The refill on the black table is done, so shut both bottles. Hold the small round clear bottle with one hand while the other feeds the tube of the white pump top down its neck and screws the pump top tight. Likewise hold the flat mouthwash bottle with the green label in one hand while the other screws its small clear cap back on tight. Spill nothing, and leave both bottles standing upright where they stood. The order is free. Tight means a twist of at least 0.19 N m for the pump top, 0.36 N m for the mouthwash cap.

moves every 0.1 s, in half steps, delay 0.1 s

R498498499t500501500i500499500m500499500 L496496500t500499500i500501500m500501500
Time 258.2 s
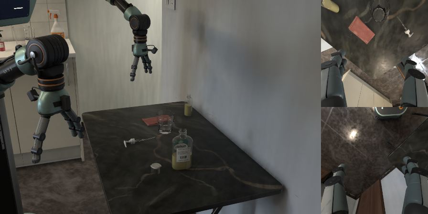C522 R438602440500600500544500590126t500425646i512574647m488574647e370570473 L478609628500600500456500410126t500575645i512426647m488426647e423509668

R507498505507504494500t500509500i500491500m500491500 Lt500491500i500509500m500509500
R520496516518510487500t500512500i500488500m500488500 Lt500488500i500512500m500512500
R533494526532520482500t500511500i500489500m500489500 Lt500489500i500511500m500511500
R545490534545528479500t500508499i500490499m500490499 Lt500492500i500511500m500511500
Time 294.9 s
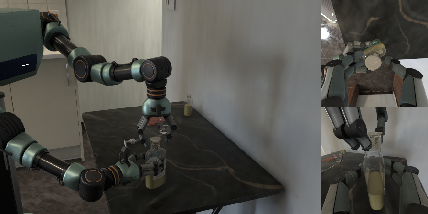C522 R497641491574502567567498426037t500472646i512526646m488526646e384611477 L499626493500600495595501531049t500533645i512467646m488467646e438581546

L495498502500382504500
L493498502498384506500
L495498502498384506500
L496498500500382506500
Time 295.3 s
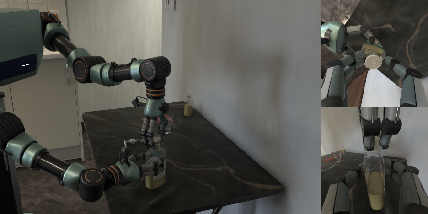C522 R497641491574502567567498426037t500472646i512526646m488526646e384611477 L498626493500600495541504591049t500533645i512467646m488467646e437582546

L496498500500382504500
L496496500500382504500
L496498500500382506500
L497496501498384506500
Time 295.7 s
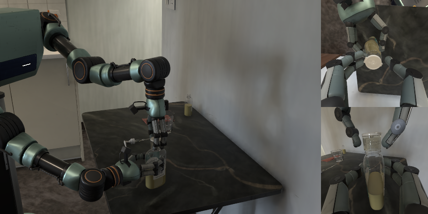C522 R497641491574502567567498426037t500472646i512526646m488526646e384611477 L498626493500600496458504591049t500533645i512467646m488467646e437582546

L497498501499382504500
L497498501500400504500
L496498500499442502500
hold
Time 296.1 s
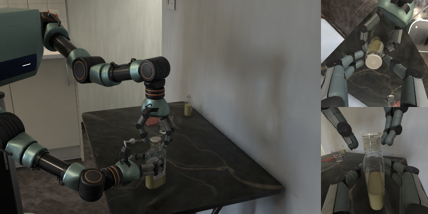C522 R497641491574502567567498426037t500472646i512526646m488526646e384611477 L498626492500600496406502534049t500533645i512467646m488467646e437581546

L497498503500498500500
hold
hold
Lt500496500i500504500m500505500
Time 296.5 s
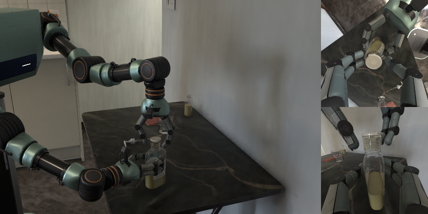C522 R497641491574502567567498426037t500472646i512526646m488526646e384611477 L498626492500600496403502526049t500533645i512467646m488467646e437581546

hold
Lt500496500i500504500
Rt500528489 Lt500496500i500504500m500505500
Lt500496500i500504500
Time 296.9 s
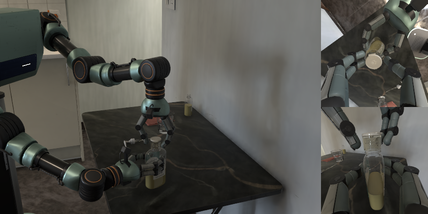C522 R497641491574502567567498426037t500472646i512526646m488526646e384611477 L498626492500600496403502526041t500529645i512471646m488472646e437581546

Lt500496500i500504500m500504500
Lt500496500i500504500m500504500
Lt500496500i500504500m500504500
Lt500496500i500504500m500504500
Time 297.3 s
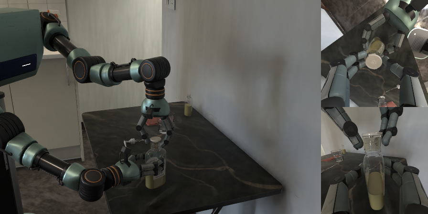C522 R497641491574502567567498426037t500472645i512526646m488526646e384611477 L498626492500600496403501526032t500525645i512475646m488476646e437581546

Lt500501500i500504500m500499500
Lt500498500i500501500m500502500
Lt500487496i500508498m500510497
Lt500477491i500515495m500518494
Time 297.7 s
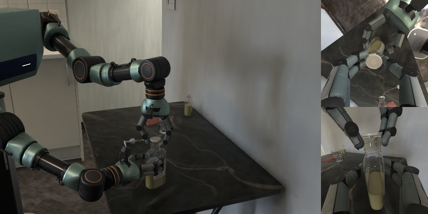C522 R497641491574502567567498426037t500472645i512526646m488526646e384611477 L498626492500600496403502526030t500524645i512478646m488477647e437581546

Lt500477490i500517494m500518494
Lt500476489i500519493m500519493
Lm500520493
Li500519493
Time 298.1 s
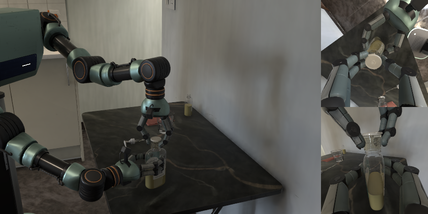C522 R497641491574502567567499426037t500472645i512526646m488526646e384611477 L498626492500600496403502526025t500521645i512478646m488479646e437582546

Lt500476489i500520493
Lt500475489m500521492
L495496502500514500500t500475488i500521492
L497498503501548498500t500474488
L497498503500580496500
L499498504500592496500
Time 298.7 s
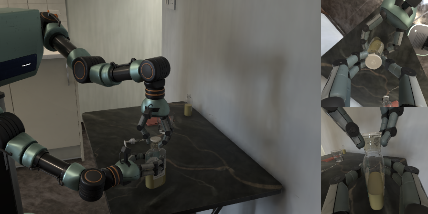C522 R497641491574502567567498426037t500472645i512526646m488526646e384612477 L498626492500600496408502540025t500521645i512479646m488479646e437582546

L499498504500594496500
L499496504501596496500
L499498504501596496500
L499498504500596496500
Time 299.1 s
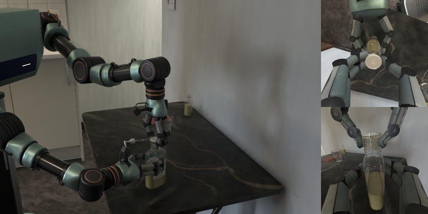C522 R497641491574502567567499426037t500472645i512526646m488526646e384612477 L498627493500600495452504588025t500521645i512479646m488479646e437582546

L499498504500594496500
L499498504500594496500
L499496502501596496500
L499496502502596494500
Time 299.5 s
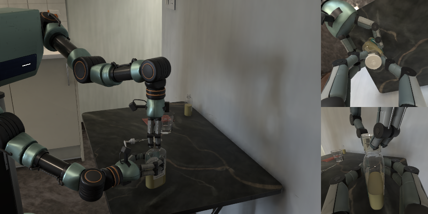C522 R497641491574502567567498426037t500472645i512526646m488526646e384612477 L498627493500600495518505598025t500521645i512479646m488479646e437582546

L499496502500596494500
L497498501500596496500
L497498501500596496500
L497496501500598494500
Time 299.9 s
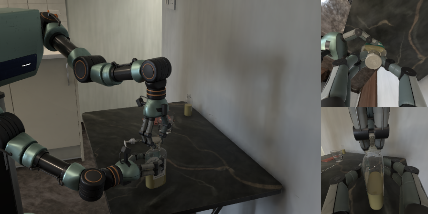C522 R498641491575502567567498425037t500472646i512525646m488525646e383612477 L499627492500600495576503565025t500521645i512478646m488479646e438581546

R497496503500500500500i500481494m500481494 L497498503500480500500
hold
R496496500
hold
